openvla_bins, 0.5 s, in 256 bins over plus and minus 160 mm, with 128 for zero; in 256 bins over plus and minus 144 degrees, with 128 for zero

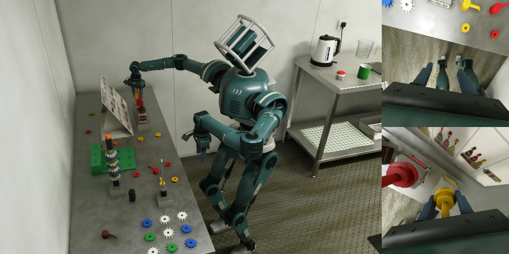R -356 -210 2155, 0 82 57, -88 -27 39, 47. L 48 135 1535, 0 83 56, -27 -54 80, 60. Base. Camera 1157, 0 -83 -56

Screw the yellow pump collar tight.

128 128 129 128 160 150 144 128 128 128 128 128 128 139 128 128 128
